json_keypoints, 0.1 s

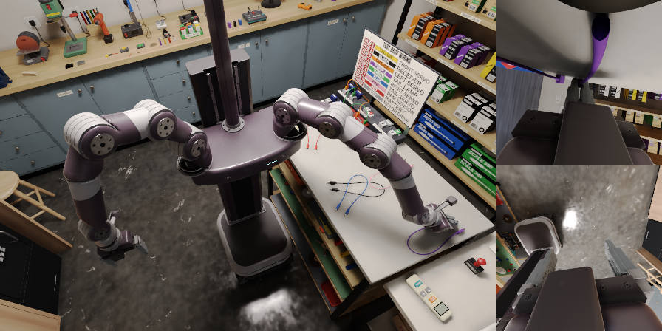R 238 -499 121, 0 0 -100, 0 -100 0, 94. L 534 629 21, 20 82 -54, -97 24 0, 8. Base. Camera 711 -175 978, -61 17 -78, 36 93 -8
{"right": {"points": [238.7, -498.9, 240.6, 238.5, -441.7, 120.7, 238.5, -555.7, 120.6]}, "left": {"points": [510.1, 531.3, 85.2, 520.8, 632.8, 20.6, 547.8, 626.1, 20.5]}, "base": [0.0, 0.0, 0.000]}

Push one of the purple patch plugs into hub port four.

{"right": {"points": [238.4, -499.0, 240.6, 238.3, -441.8, 120.7, 238.4, -555.8, 120.5]}, "left": {"points": [513.2, 531.4, 115.7, 525.9, 632.1, 50.8, 545.3, 627.3, 50.2]}, "base": [0.1, 0.0, 0.000]}
